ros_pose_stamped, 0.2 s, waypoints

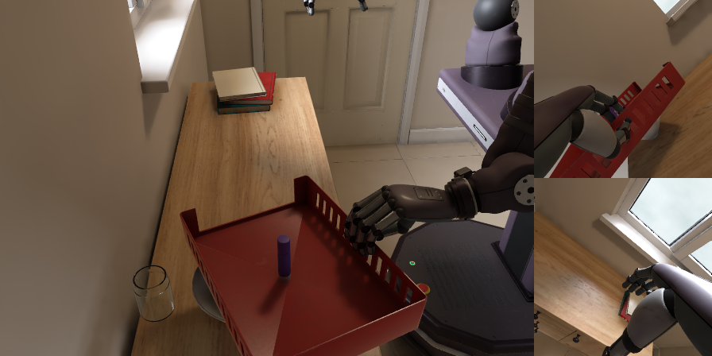R 528 -79 357, 0 0 -100, 100 0 0, 114, tips 15 -24 137, 21 109 141, 4 109 141, -13 110 136, -28 111 118. L 574 564 151, 57 4 -82, -82 11 -56, 0, tips 22 -56 130, 25 -73 143, 4 -57 144, -13 -52 137, -29 -54 121. Camera 746 1143 694, -1 -82 -57, -100 4 -3
right_pose: {position: {x: 0.5282, y: -0.0794, z: 0.3570}, orientation: {x: -0.707, y: -0.707, z: 0.001, w: 0.001}}
right_gripper: {position: 0.1142}
right_thumb: {thumb_x: 0.0151, thumb_y: -0.0244, thumb_z: 0.1374}
right_index: {index_x: 0.0211, index_y: 0.1092, index_z: 0.1406}
right_middle: {middle_x: 0.0039, middle_y: 0.1095, middle_z: 0.1405}
right_ring: {ring_x: -0.0126, ring_y: 0.1100, ring_z: 0.1359}
right_little: {little_x: -0.0281, little_y: 0.1111, little_z: 0.1182}
left_pose: {position: {x: 0.5736, y: 0.5636, z: 0.1509}, orientation: {x: -0.642, y: 0.705, z: -0.184, w: 0.237}}
left_gripper: {position: 0.0000}
left_thumb: {thumb_x: 0.0217, thumb_y: -0.0562, thumb_z: 0.1302}
left_index: {index_x: 0.0251, index_y: -0.0725, index_z: 0.1430}
left_middle: {middle_x: 0.0043, middle_y: -0.0570, middle_z: 0.1440}
left_ring: {ring_x: -0.0130, ring_y: -0.0519, ring_z: 0.1369}
left_little: {little_x: -0.0286, little_y: -0.0543, little_z: 0.1213}

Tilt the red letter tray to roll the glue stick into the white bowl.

right_pose: {position: {x: 0.5281, y: -0.0796, z: 0.3570}, orientation: {x: -0.707, y: -0.707, z: 0.001, w: 0.001}}
left_pose: {position: {x: 0.5573, y: 0.6259, z: 0.1554}, orientation: {x: -0.664, y: 0.682, z: -0.175, w: 0.251}}
left_thumb: {thumb_x: 0.0168, thumb_y: -0.0762, thumb_z: 0.1172}
left_index: {index_x: 0.0240, index_y: -0.0602, index_z: 0.1410}
left_middle: {middle_x: 0.0047, middle_y: -0.0449, middle_z: 0.1379}
left_ring: {ring_x: -0.0120, ring_y: -0.0462, ring_z: 0.1342}
left_little: {little_x: -0.0286, little_y: -0.0527, little_z: 0.1208}
